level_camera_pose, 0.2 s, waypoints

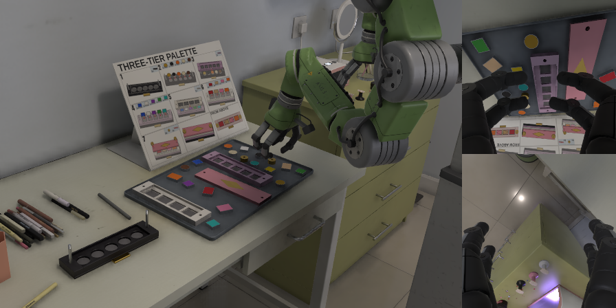R 426 511 1522, 0 100 0, -100 0 -2, 126, tips 18 -74 147, 18 74 147, -18 74 147, -18 -74 147. L 143 598 1249, -17 97 17, -73 -1 -68, 34, tips 18 28 132, 18 -21 130, -18 -21 130, -18 21 130. Base. Camera 695, 3 44 90, 100 -6 0
R606628631500600500400500498126t500500500i500500500m500500500r500500500 L536649562483597517427499432034t500500500i500500500m500500500r500500500 B500500500

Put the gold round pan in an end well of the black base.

L540655563483597519427500432030t500495499i500498500m500498500r500502500
